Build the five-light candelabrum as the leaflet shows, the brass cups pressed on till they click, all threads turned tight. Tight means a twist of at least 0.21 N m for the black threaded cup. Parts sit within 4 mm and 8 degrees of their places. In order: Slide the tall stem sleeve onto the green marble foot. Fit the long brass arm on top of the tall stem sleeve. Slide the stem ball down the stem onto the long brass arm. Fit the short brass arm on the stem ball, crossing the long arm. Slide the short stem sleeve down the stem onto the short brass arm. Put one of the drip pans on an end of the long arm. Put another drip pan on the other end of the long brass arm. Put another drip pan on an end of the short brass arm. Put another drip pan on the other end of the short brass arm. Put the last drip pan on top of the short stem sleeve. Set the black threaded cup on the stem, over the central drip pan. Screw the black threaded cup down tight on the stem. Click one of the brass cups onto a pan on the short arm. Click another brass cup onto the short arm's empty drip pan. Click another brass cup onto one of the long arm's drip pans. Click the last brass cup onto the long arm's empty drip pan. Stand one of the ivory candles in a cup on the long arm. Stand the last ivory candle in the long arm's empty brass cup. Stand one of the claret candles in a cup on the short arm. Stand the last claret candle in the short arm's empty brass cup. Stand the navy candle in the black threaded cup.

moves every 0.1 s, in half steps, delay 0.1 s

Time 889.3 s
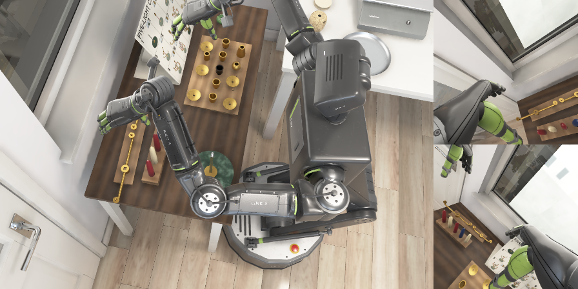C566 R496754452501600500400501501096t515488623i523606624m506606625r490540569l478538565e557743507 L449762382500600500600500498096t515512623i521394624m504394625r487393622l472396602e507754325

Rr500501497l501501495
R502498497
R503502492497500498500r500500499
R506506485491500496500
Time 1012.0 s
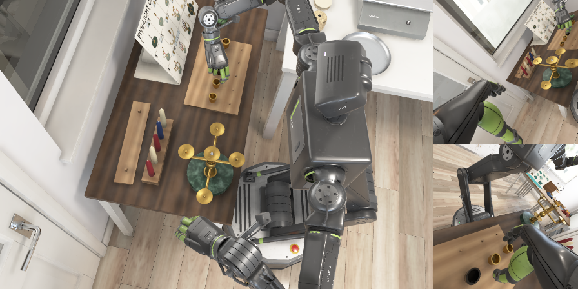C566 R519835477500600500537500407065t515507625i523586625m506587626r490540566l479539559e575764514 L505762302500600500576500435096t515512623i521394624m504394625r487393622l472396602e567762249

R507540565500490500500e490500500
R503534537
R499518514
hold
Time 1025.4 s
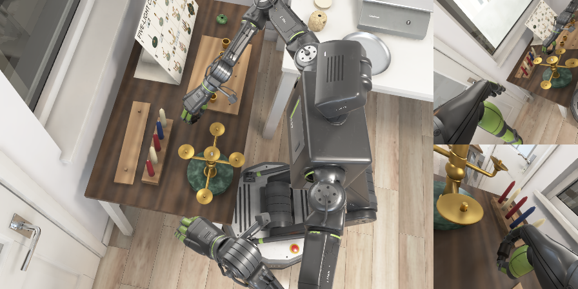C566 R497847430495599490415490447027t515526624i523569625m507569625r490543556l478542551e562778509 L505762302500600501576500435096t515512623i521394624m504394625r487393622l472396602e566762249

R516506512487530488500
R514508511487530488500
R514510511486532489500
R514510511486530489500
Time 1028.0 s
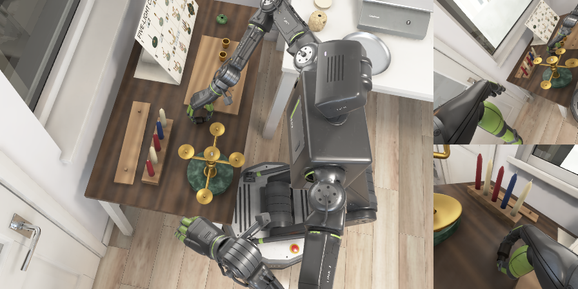C566 R503857434503596472401500487027t515526624i523568625m507569625r490543556l478542551e566782509 L505762302500600501576500435096t515512623i521394624m504394625r487393622l472396602e567762249

R502498501
hold
hold
Rt503522493m498488495
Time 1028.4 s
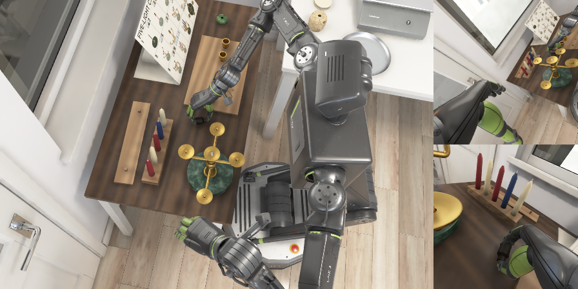C566 R503857434503596472401500487027t515526624i523568625m507569625r490543556l478542551e566782509 L505762302500600501576500435096t515512623i521394624m504394625r487393622l472396602e567762249

hold
hold
Rt501514496i500494498m499492497
Rt500503500i500498500m500498500
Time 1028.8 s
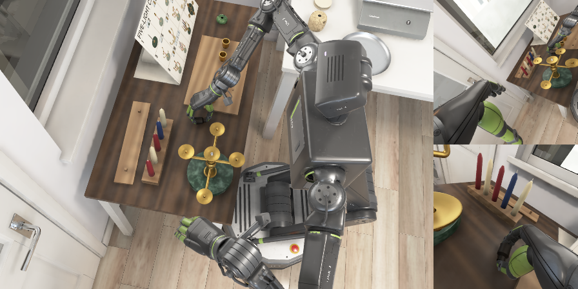C566 R503857434503596472401500487028t516526624i523569625m506569625r490543556l478542551e566782509 L505762302500600501576500435096t515512623i521394624m504394625r487393622l472396602e567762249

Rt500499500i500501500m500502500
R502498501t500497500i500503500m500504500
Rt500494500i500507500m500507500r500500501l500500501
Rt500490500i501512500m500510500r500500503l501498503
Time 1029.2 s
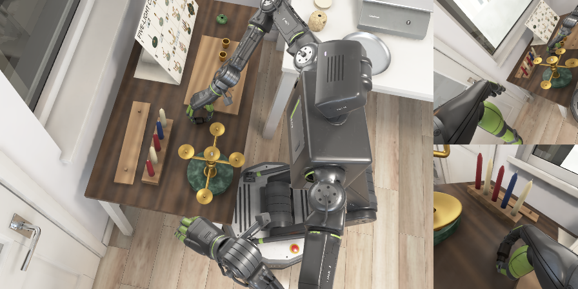C566 R503857434503596473401500487036t516522624i523572625m507573625r490543556l478542551e566782509 L505762302500600501576500435096t515512623i521394624m504394625r487393622l472396602e567762249

Ri501508500m500507500r500499503l500499503
Rt500496500i500503500m500503500r500498506l501498505
Rr500499504l500499503
Rr500500504l500500503
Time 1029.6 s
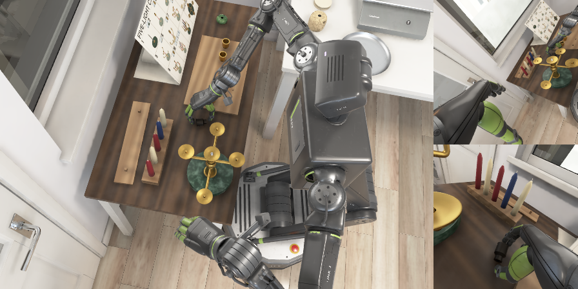C566 R503857434504596473401500487050t515514624i523580625m507580625r490541562l478539556e566782509 L505762302500600501576500435096t515512623i521394624m504394625r487393622l472396602e567762249

Rr500500502l500500502
Rr500500502
R502496501r500500502
Rl501500501
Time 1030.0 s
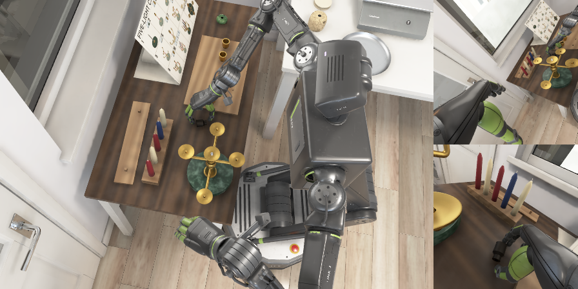C566 R503857434504596472401500487050t515514624i523579625m507580625r490541565l478539558e566782509 L505762302500600501576500435096t515512623i521394624m504394625r487393622l472396602e567762249

R502488501r500499501
R502468501
R501458498500496500500
R501470498498482499500
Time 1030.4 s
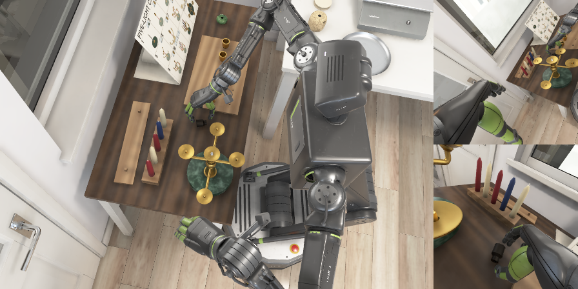C566 R503851434504596473401500486050t515514624i523579625m507580625r490540566l479539559e567779510 L505762302500600501576500435096t515512623i521394624m504394625r487393622l472396602e567762249

R500484500498470496500
R499490502498466496500
R499492502498464496500
R499492502497464498500
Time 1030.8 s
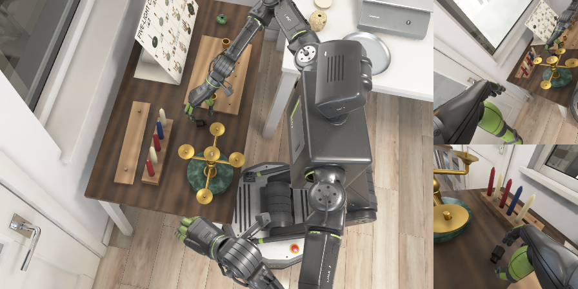C566 R503849434513595473407502462050t515514624i523579625m507580625r490540566l479539559e565775511 L505762302500600501576500435096t515512623i521394624m504394625r487393622l472396602e567762249

R498492499497464498500
R498492499498464496500
R500492500498462496500
R500492500497462498500
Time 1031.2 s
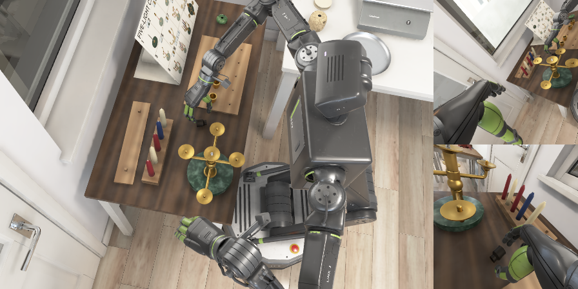C566 R502848434522595476421503439050t515514624i523579625m507580625r490540566l479539559e562774510 L505762302500600501576500435096t515512623i521394624m504394625r487393622l472396602e567762249

R500492497497464498500
R498492499497464498500
R497492498497464498500e468504486
R496494499498464496500
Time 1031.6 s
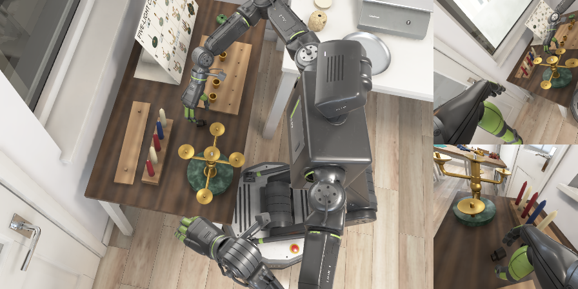C566 R502846434530593481441503420050t515514624i523579625m507580625r490540566l479539559e556776507 L505762302500600500576500435096t515512623i521394624m504394625r487393622l472396602e566762249

R496494499500464497500
R496494499498464499500
R496496499497464498500
R496496499498464496500
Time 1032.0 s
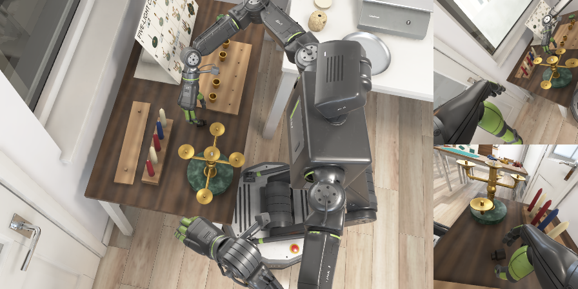C566 R501845434536593489465502406050t515514624i523579625m507580625r490540566l479539559e548778503 L505762302500600501576500435096t515512623i521394624m504394625r487393622l472396602e566762249

R498498499498464496500
R498500499497464498500
R498502499498464499500
R498504499500466497500
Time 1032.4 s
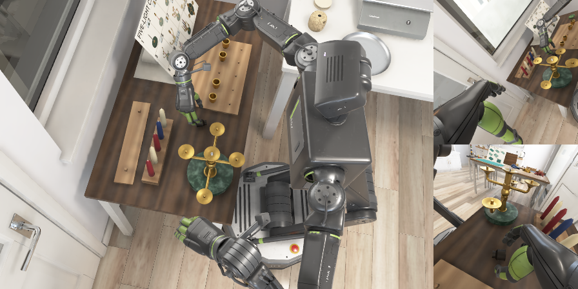C566 R500846434540592498492501400050t515514624i523579625m507580625r490540566l479539559e541781497 L505762302500600501576500435096t515512623i521394624m504394625r487393622l472396602e566762249

R498506499498468496500
R498510499500472497500
R500512500498480499500
hold
